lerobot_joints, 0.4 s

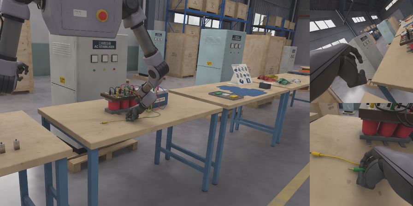R joints -14 31 71 82 -37 -29, 305 -409 -2, -6 48 -88, 99 -8 -10, 2, tips 16 34 108, 22 57 110, 5 44 75, -11 40 66, -27 37 59. L joints -3 13 113 63 -51 -45, 510 172 283, 42 -43 -80, -62 51 -60, 10, tips 15 -29 108, 22 -64 109, 5 -44 74, -11 -40 66, -27 -37 60. Torso joints 710. Base. Camera -1069 351 552, 79 -55 -26, -56 -83 7
{"right_j1.pos": -14.4, "right_j2.pos": 31.2, "right_j3.pos": 70.7, "right_j4.pos": 82.2, "right_j5.pos": -37.2, "right_j6.pos": -28.6, "right_grip.pos": 2, "right_thumb_x.pos": 15.9, "right_thumb_y.pos": 33.7, "right_thumb_z.pos": 108.5, "right_index_x.pos": 21.7, "right_index_y.pos": 57.0, "right_index_z.pos": 110.3, "right_middle_x.pos": 5.0, "right_middle_y.pos": 44.0, "right_middle_z.pos": 74.9, "right_ring_x.pos": -11.3, "right_ring_y.pos": 39.6, "right_ring_z.pos": 65.9, "right_little_x.pos": -27.0, "right_little_y.pos": 37.5, "right_little_z.pos": 59.4, "left_j1.pos": -3.0, "left_j2.pos": 13.2, "left_j3.pos": 112.6, "left_j4.pos": 62.7, "left_j5.pos": -50.6, "left_j6.pos": -44.8, "left_grip.pos": 10, "left_thumb_x.pos": 15.3, "left_thumb_y.pos": -28.9, "left_thumb_z.pos": 108.2, "left_index_x.pos": 22.4, "left_index_y.pos": -63.8, "left_index_z.pos": 109.3, "left_middle_x.pos": 5.0, "left_middle_y.pos": -43.8, "left_middle_z.pos": 74.1, "left_ring_x.pos": -11.3, "left_ring_y.pos": -40.0, "left_ring_z.pos": 66.1, "left_little_x.pos": -27.0, "left_little_y.pos": -37.4, "left_little_z.pos": 59.6, "t1.pos": 710.5, "forward.pos": 0.0, "left.pos": 0.0, "turn_left.pos": 0.0}

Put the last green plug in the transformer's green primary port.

{"right_j1.pos": -14.8, "right_j2.pos": 31.3, "right_j3.pos": 71.1, "right_j4.pos": 82.1, "right_j5.pos": -37.4, "right_j6.pos": -28.2, "right_grip.pos": 0, "right_thumb_x.pos": 17.8, "right_thumb_y.pos": 48.1, "right_thumb_z.pos": 101.0, "right_index_x.pos": 20.7, "right_index_y.pos": 42.4, "right_index_z.pos": 101.2, "right_middle_x.pos": 5.0, "right_middle_y.pos": 43.3, "right_middle_z.pos": 69.6, "right_ring_x.pos": -11.4, "right_ring_y.pos": 40.3, "right_ring_z.pos": 61.2, "right_little_x.pos": -27.0, "right_little_y.pos": 37.5, "right_little_z.pos": 56.1, "left_j1.pos": -3.0, "left_j2.pos": 13.2, "left_j3.pos": 112.7, "left_j4.pos": 62.7, "left_j5.pos": -50.6, "left_j6.pos": -44.7, "left_grip.pos": 10, "left_thumb_x.pos": 15.4, "left_thumb_y.pos": -29.0, "left_thumb_z.pos": 108.1, "left_index_x.pos": 22.3, "left_index_y.pos": -63.2, "left_index_z.pos": 109.6, "left_middle_x.pos": 5.0, "left_middle_y.pos": -43.8, "left_middle_z.pos": 74.0, "left_ring_x.pos": -11.3, "left_ring_y.pos": -40.0, "left_ring_z.pos": 66.6, "left_little_x.pos": -27.5, "left_little_y.pos": -37.3, "left_little_z.pos": 59.7, "t1.pos": 710.3, "forward.pos": 0.1, "left.pos": 0.0, "turn_left.pos": 0.0}
